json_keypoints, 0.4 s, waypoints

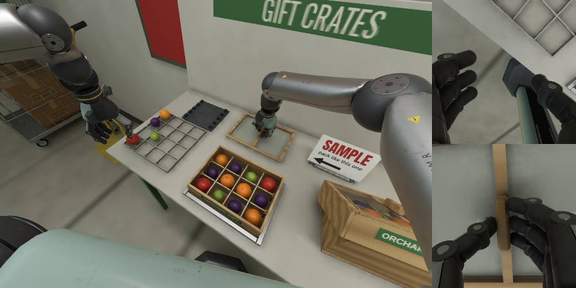R 724 -92 37, 27 -6 -96, -38 -92 -5, 8, tips 0 -15 145, 23 11 146, 0 11 146, -23 12 146. L 435 418 202, 1 1 -100, 24 -97 -1, 60, tips 0 39 145, 23 -38 147, 0 -38 147, -23 -38 147. Base. Camera 131 18 608, 63 13 -77, 20 -98 0
{"right": {"points": [691.8, -84.9, 152.5, 729.5, -78.7, 37.8, 718.7, -105.0, 36.4], "thumb": [0.0, -14.7, 144.6], "index": [23.0, 11.4, 146.5], "middle": [0.0, 11.5, 146.5], "ring": [-23.0, 11.6, 146.3]}, "left": {"points": [434.0, 416.4, 322.4, 444.2, 379.1, 202.0, 425.4, 456.6, 202.8], "thumb": [0.0, 39.3, 144.6], "index": [23.0, -37.8, 146.9], "middle": [0.0, -38.2, 146.7], "ring": [-23.0, -38.1, 146.6]}, "base": [0.0, 0.0, 0.000]}

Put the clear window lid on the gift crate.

{"right": {"points": [692.2, -85.1, 182.1, 728.3, -82.7, 67.2, 720.7, -101.2, 66.2], "thumb": [0.0, 6.5, 133.2], "index": [23.0, -1.4, 141.8], "middle": [0.0, -0.7, 140.8], "ring": [-23.0, -0.6, 140.8]}, "left": {"points": [433.9, 416.3, 322.5, 444.1, 379.0, 202.1, 425.3, 456.7, 202.9], "thumb": [0.0, 39.6, 144.4], "index": [23.0, -37.7, 147.0], "middle": [0.0, -37.9, 146.6], "ring": [-23.0, -37.5, 146.9]}}
